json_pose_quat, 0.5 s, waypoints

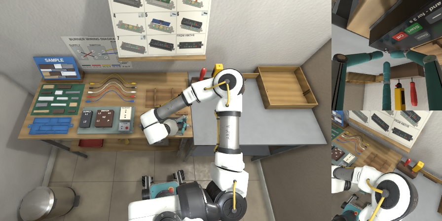R 442 -168 72, 40 -59 -70, 91 20 36, 17, tips 0 -15 200, 13 8 200, -12 7 199. Camera 105 -14 954, 43 -6 -90, -15 -99 0
{"arm": {"position": [0.442, -0.168, 0.072], "rotation": [0.377, 0.627, 0.676, -0.086], "gripper": 0.017, "thumb": [0.000, -0.015, 0.200], "index": [0.013, 0.008, 0.200], "middle": [-0.012, 0.007, 0.199]}}

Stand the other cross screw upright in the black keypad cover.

{"arm": {"position": [0.438, -0.176, 0.084], "rotation": [0.347, 0.736, 0.581, -0.025], "gripper": 0.016, "thumb": [0.000, -0.014, 0.200], "index": [0.012, 0.007, 0.200], "middle": [-0.013, 0.007, 0.200]}}
